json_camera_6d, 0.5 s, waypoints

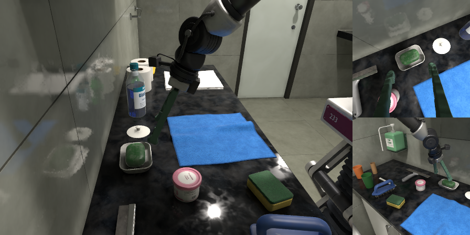R -52 28 657, -41 79 46, 8 -47 88, 96. Camera 461, 2 -87 -49
{"arm": {"position": [-0.052, 0.028, 0.657], "rotation": [-0.910, -0.395, -0.126, 0.081, -0.468, 0.880], "gripper": 0.096}}

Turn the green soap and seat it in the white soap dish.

{"done": true}
